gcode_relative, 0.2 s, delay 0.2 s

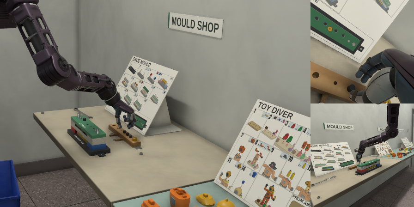R 444 -299 52, 0 0 -100, 87 -50 0, 22, tips 13 22 105, 20 56 105, 5 56 106, -8 34 56, -18 33 50. Base. Camera -592 -1534 594, 67 69 -27, 72 -69 4

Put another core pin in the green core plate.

G91 G1 X0.1 Y0.2 Z-5.3 A0.0 B0.0 C0.0 S21.8
